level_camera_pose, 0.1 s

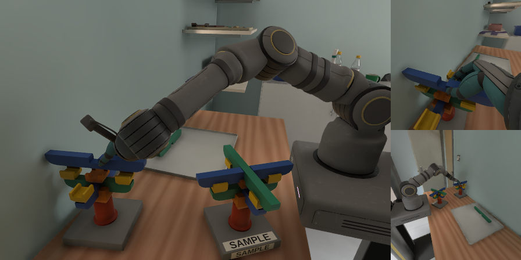R -199 283 451, -69 71 11, 14 -1 99, 15, tips 13 24 104, 18 51 106, 3 52 105. Base. Camera 492, 1 42 91, 100 -2 0
R450571363431571511514499599015t500500500i500500500m500500500 B500500500

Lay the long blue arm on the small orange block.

R450573363431572511515499599001t501514496i500490497m500495498
